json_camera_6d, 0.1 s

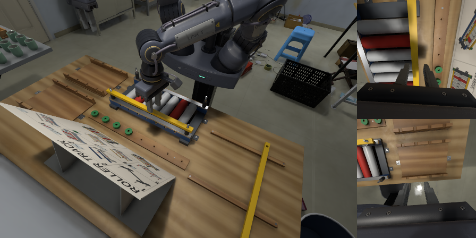R -366 -382 680, -6 63 77, -88 -41 26, 34. L -89 -48 601, -7 63 78, -59 60 -54, 32. Camera 1372, 7 -63 -77
{"right": {"position": [-0.366, -0.382, 0.680], "rotation": [-0.476, 0.662, -0.578, -0.877, -0.406, 0.257], "gripper": 0.034}, "left": {"position": [-0.089, -0.048, 0.601], "rotation": [0.804, 0.497, -0.325, -0.590, 0.600, -0.540], "gripper": 0.032}}

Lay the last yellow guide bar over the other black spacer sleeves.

{"right": {"position": [-0.366, -0.382, 0.679], "rotation": [-0.476, 0.662, -0.578, -0.877, -0.407, 0.256], "gripper": 0.034}, "left": {"position": [-0.046, -0.031, 0.576], "rotation": [0.683, 0.599, -0.418, -0.727, 0.501, -0.470], "gripper": 0.032}}
